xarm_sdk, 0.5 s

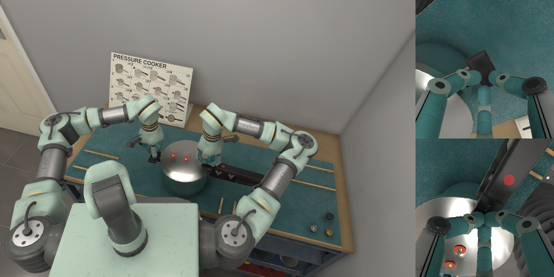R 407 -192 178, 0 0 -100, -95 32 0, 0, tips 0 -9 144, 7 3 143, -6 3 143. L 478 26 142, 0 0 -100, 29 96 0, 12, tips 0 15 146, 12 -7 147, -12 -7 147. Base. Camera -151 -113 976, 64 -8 -76, -3 -100 7
right.set_servo_cartesian([406.5, -192.0, 178.1, -180.0, 0.1, -108.7])
right.set_gripper_position(0)
right.move_thumb(0.0, -8.6, 144.1)
right.move_index(6.6, 3.1, 143.1)
right.move_middle(-5.8, 2.8, 143.3)
left.set_servo_cartesian([478.0, 26.4, 141.8, -179.9, -0.2, 163.1])
left.set_gripper_position(74)
left.move_thumb(0.0, 14.5, 146.3)
left.move_index(11.8, -7.0, 146.9)
left.move_middle(-12.2, -7.4, 146.7)
base.move(0.0, 0.0, 0.0)

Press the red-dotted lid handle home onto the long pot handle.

right.set_servo_cartesian([405.0, -192.2, 187.1, -180.0, 0.2, -108.7])
right.set_gripper_position(74)
right.move_thumb(0.0, -14.4, 146.8)
right.move_index(12.4, 6.9, 147.1)
right.move_middle(-12.3, 7.1, 147.1)
left.set_servo_cartesian([476.5, 26.7, 143.2, -179.9, 0.0, 163.1])
left.set_gripper_position(75)
left.move_thumb(0.0, 15.3, 146.7)
left.move_index(12.1, -7.2, 147.0)
left.move_middle(-12.2, -7.3, 147.1)
base.move(0.0, -0.1, 0.0)
